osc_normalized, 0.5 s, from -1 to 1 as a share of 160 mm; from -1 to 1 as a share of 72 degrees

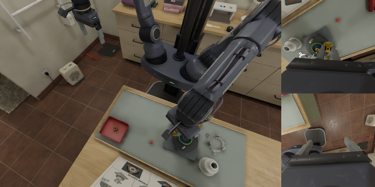R 381 -337 280, 0 0 -100, 0 -100 0, 110. L 519 215 130, 1 -1 -100, -34 -94 0, 21. Base. Camera 722 190 662, -43 -32 -84, -57 82 -2

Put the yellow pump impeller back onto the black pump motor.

[-0.002, 0.002, 0.001, 0.000, 0.000, 0.000, -1.00, -0.079, 0.286, -0.023, 0.004, 0.001, -0.168, 0.69, 0.000, 0.000, 0.000]
